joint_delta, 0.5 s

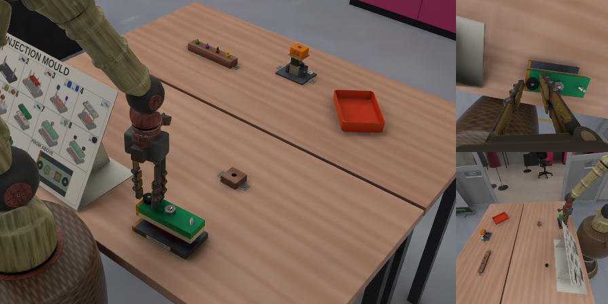R joints 0 -15 36 126 -1 32 151, 352 -2 99, 0 -1 -100, 48 -88 1, 37. Torso joints 239. Base. Camera -245 -981 1100, 52 60 -61, 78 -62 5

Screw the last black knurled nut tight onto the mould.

R485497479486500537490511 B500500500
